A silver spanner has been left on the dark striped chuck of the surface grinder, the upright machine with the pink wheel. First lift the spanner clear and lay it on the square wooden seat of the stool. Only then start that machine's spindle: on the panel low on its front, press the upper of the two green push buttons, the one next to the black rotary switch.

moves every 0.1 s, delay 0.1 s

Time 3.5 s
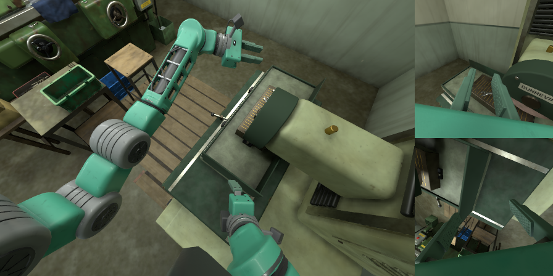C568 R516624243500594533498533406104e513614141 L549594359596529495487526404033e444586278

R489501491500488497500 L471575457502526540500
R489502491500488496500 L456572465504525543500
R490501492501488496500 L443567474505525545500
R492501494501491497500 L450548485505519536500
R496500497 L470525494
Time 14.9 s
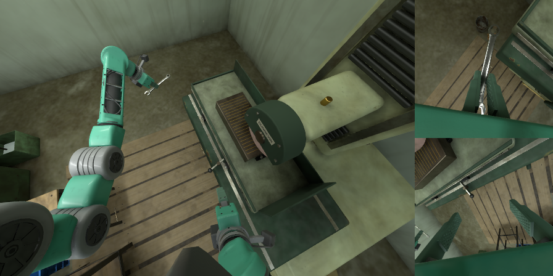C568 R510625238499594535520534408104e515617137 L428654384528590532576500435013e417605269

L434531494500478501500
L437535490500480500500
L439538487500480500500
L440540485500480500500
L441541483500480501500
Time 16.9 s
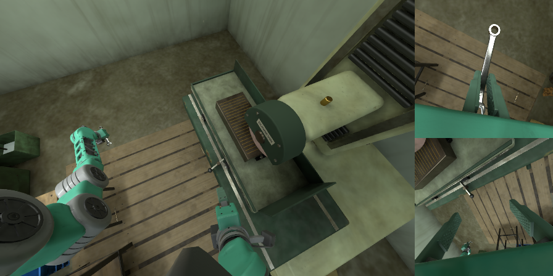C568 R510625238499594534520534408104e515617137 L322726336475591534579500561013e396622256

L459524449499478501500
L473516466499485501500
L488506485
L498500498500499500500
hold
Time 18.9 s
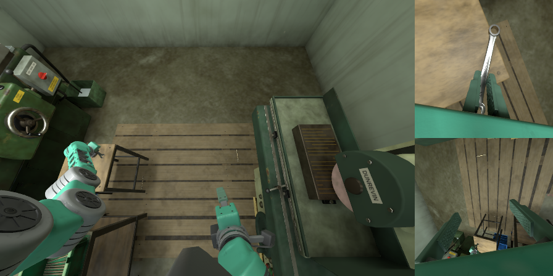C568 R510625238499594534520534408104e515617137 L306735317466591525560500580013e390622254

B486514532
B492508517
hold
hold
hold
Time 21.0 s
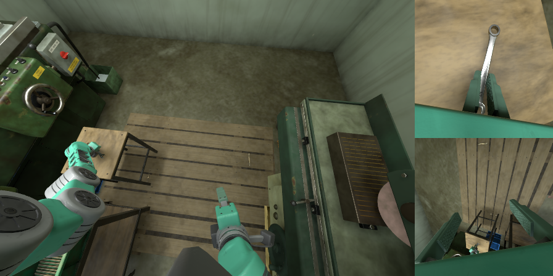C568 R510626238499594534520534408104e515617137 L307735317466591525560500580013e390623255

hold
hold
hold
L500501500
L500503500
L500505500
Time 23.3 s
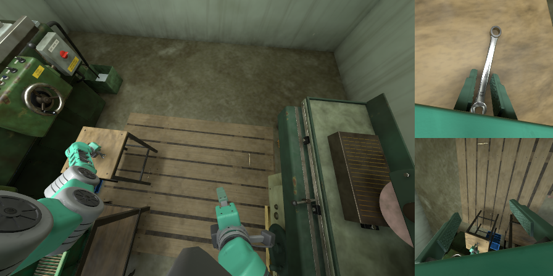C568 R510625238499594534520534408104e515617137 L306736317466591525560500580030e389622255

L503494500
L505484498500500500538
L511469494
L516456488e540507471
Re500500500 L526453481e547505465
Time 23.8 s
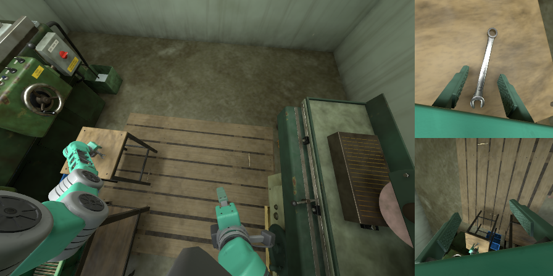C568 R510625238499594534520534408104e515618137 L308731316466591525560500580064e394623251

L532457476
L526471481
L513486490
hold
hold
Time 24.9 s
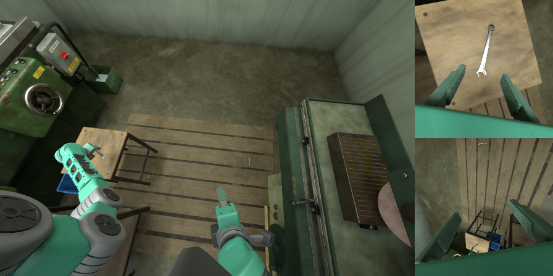C568 R510626238499594535520534408104e515619137 L319715308466591525560500580073e411625238

hold
hold
B501501495
B502503485
B505505472
B507508460
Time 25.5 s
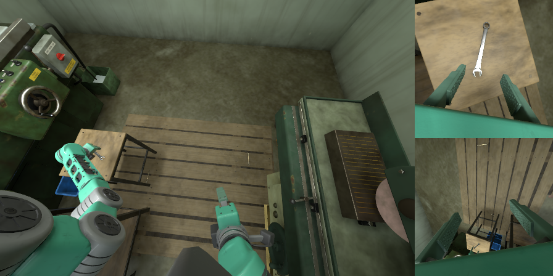C568 R510626238499594534520534408104e515619137 L319715308466591525560500580073e411625237

B509510449
B511510439
B513511431
B515512425
B515513421
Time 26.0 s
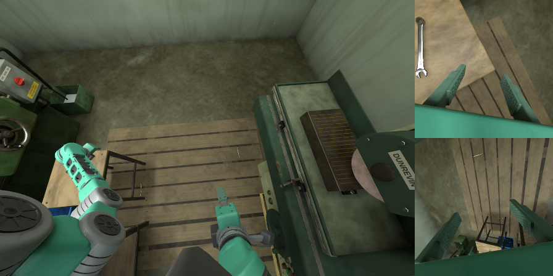C568 R510626238499594535520534408104e516619138 L319715308466591525560500580073e410625236

B515514420
B514514421
B513514424
B512513428
B511512435
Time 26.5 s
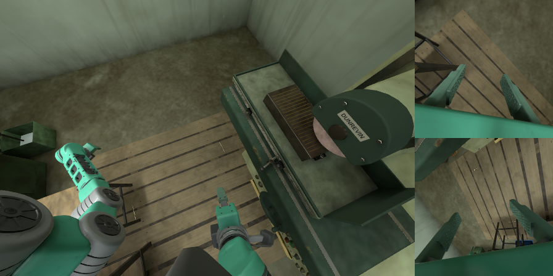C568 R510626238499594535520534408104e517619138 L319715308466591525560500580073e410625236

B510510444
B508508455
B505506467
B503504480
hold
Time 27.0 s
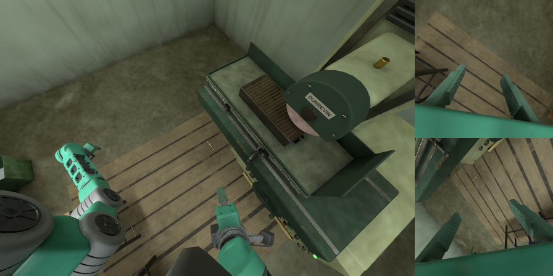C568 R510626238499594535520534408104e515619137 L319715308466591525560500580073e411625237

hold
hold
hold
hold
R503503499500501499490
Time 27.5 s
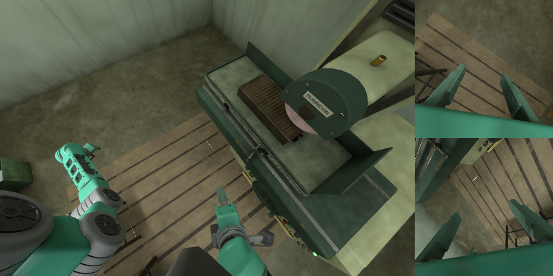C568 R510626238499594534520534408104e515619137 L319715308466591525560500580073e411625238

R516522494498504495500
R532542488496508490480e499509479 Le500499500
R543554482495511487500
R548553480496512485472
R551551477497512485500
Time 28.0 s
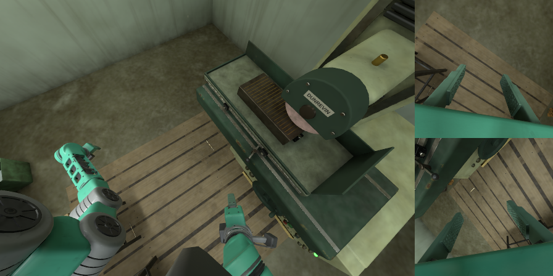C568 R522641234514595529514527405088e514620131 L319714308466591525560500580073e411624238

R551548476498512485476
R553546474500513484500
R554544472501513484480
R554542469502513485500
R553540468503513485475
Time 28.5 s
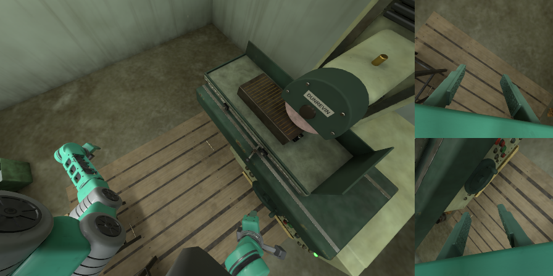C568 R547663221542588522501524403051e508618116 L319714308466591525560500580073e411624238

R551540466505513485500
R549540464507513486473
R547540462510514487500
R544541461512514488475
R540544462516515489500
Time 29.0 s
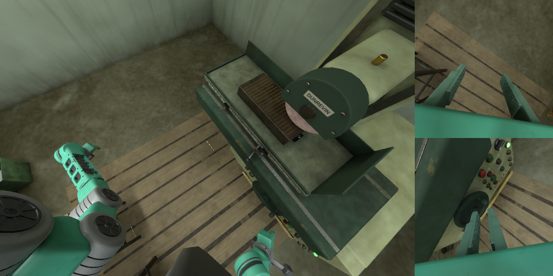C568 R570682205564575519486535407012e491613110 L319714308466591525560500580073e411624238

R536546464520515490500
R532547469525514492500
R530547474528513493500
R521537483524510495500
R514523491517505497500
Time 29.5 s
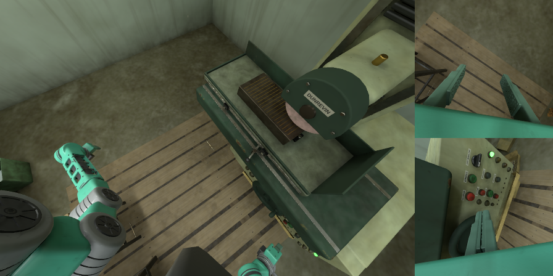C568 R586704190578557526474567431000e468616130 L319714308466591525560500580073e411624238

R510508496511502498500
R510503497507501499500
R509502498507501499500e505498512 Le501503499
R508505499507501500500
R507504498507501500500
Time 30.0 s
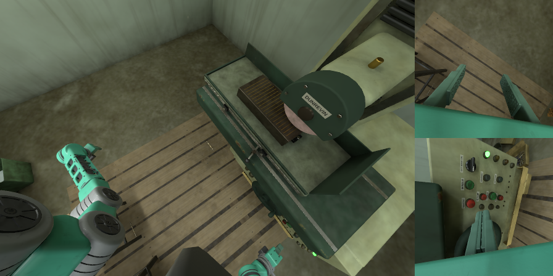C568 R591710188581549532473579445000e468621146 L319716308466591525560500580073e411626238

R507504498507501500500
R507505499507501499500
R508504499507501499500
R507504498507501499500
R506505498507500499500
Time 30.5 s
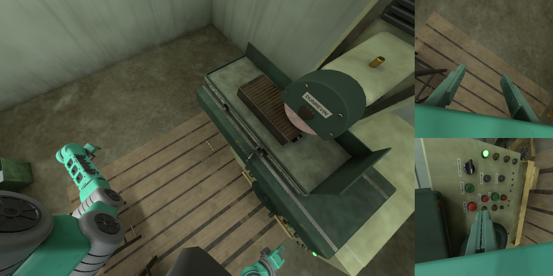C568 R594712187582545536473585455000e471623154 L319716308466591525560500580073e411626238

R506505499507500499500
R507505499507501499500
R518505500514499498500
R531506502525496498500
R543505506526495498500
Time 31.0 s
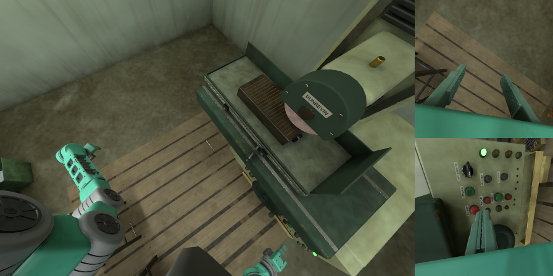C568 R599715187583536543476592469000e476626159 L319716308466591525560500580073e412626238

R548503513
R542503517
R533502519
R521502514500500500500
R511500507
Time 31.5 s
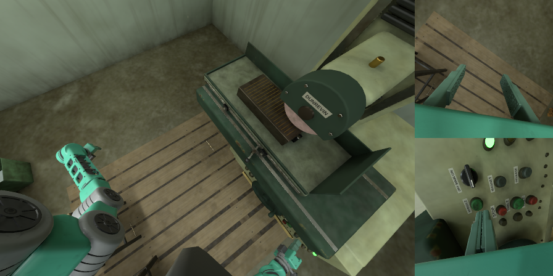C568 R618716193582526552478597486000e497634160 L319716308466591525560500580073e411626238

R502501502
hold
hold
hold
R502499500
R504499501
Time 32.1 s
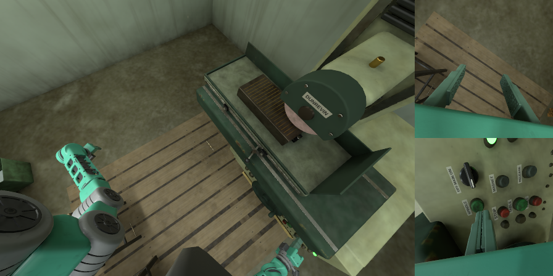C568 R620716194582526552478597486000e499635160 L319716308466591525560500580073e411626238

R506499501
R506500502
R505500502
R504500502
R505499501
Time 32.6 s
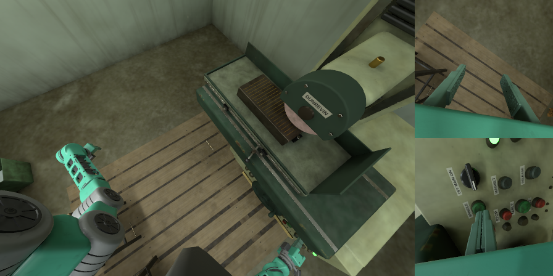C568 R622716195582526552478597486000e501635160 L319716308466591525560500580073e411626238

R505499501
R506499501
R505500502
R505500503
R505500503
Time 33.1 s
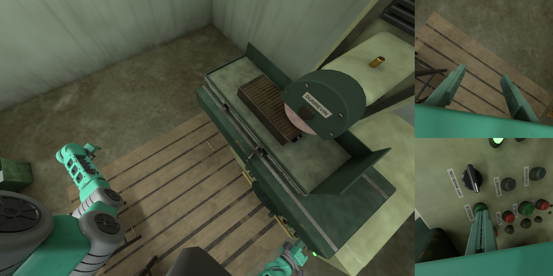C568 R625716196582526552478597486000e503636160 L319716308466591525560500580073e411626238

R506500503
R506500503
R506500504
R508499505
R509499506
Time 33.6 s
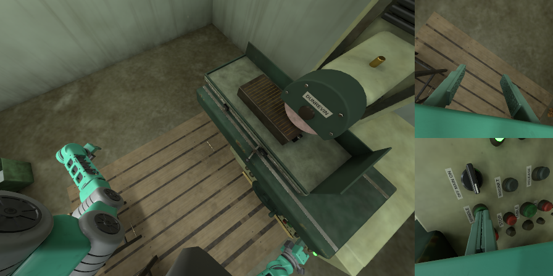C568 R626716197582526552478597486000e505636160 L319716308466591525560500580073e411626238

R510499506
R511499507
R502499502
hold
hold
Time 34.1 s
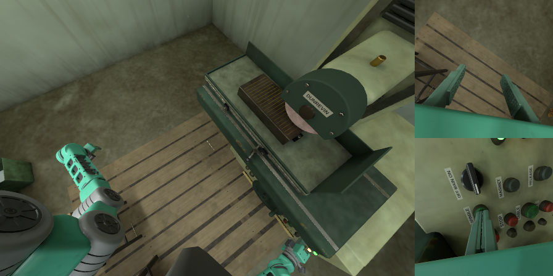C568 R627716197582526552478597486000e506636160 L318716307466591525560500580073e412626238

hold
hold
hold
hold
R494499497
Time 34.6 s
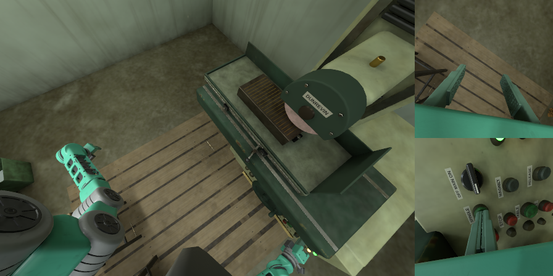C568 R627716197582526552478597486000e505636160 L319716307466591525560500580073e411626238

R483499489500499500540
R468499480500499500540
R456501472500500500540
R451501469500500500540
R456500472500500500540
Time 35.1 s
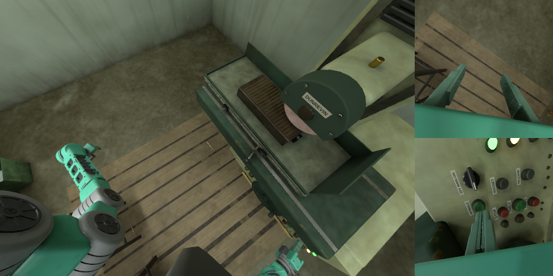C568 R616716190581526552478597486001e496634161 L319716308466591525560500580073e411626238

R473499483500500500540
R489499493500500500540
R499499499500500500538
hold
hold
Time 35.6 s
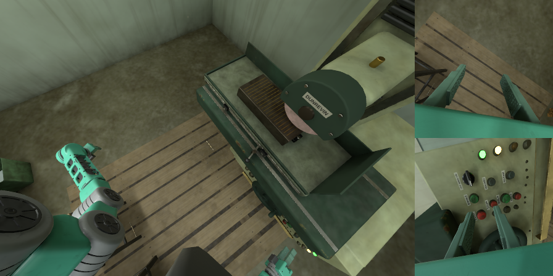C568 R604715183581526552478597486043e488632167 L319716308466591525560500580073e411626238

hold
hold
hold
hold
hold
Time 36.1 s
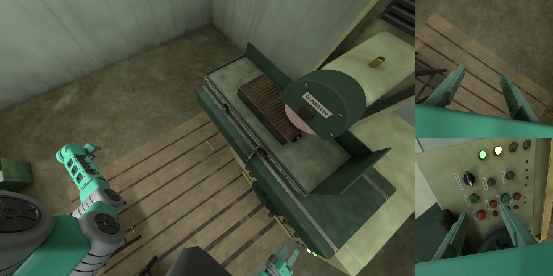C568 R604716183581526552478596486063e488632167 L319716308466591525560500580073e411626238

hold
hold
hold
hold
hold
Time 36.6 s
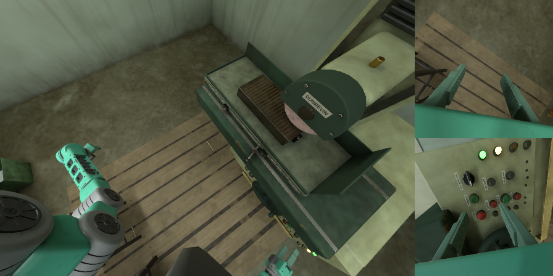C568 R604716183581526552478596486063e488632167 L319716308466591525560500580073e411626238

hold
hold
hold
hold
hold
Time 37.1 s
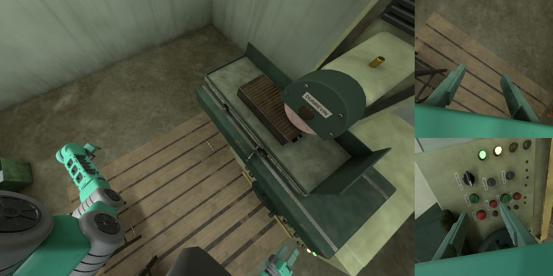C568 R604716183581526552478596486063e488632167 L319716308466591525560500580073e411626238

hold
hold
hold
hold
hold
